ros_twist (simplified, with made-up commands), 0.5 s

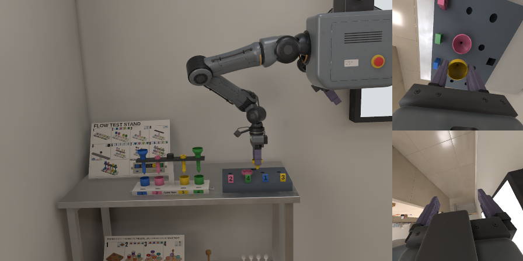R 214 -23 367, -11 -57 -81, 98 -18 0, 94. L 171 339 118, 1 1 -100, 100 -4 1, 44. Camera -1440 618 606, 98 -1 -20, -2 -100 -5

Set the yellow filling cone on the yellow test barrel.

right_twist: {linear: {x: 0.000, y: 0.000, z: 0.000}, angular: {x: 0.00, y: 0.00, z: 0.00}}
right_gripper: {position: 0.094}
left_twist: {linear: {x: 0.012, y: 0.206, z: 0.111}, angular: {x: 0.00, y: 0.02, z: 0.30}}
left_gripper: {position: 0.038}
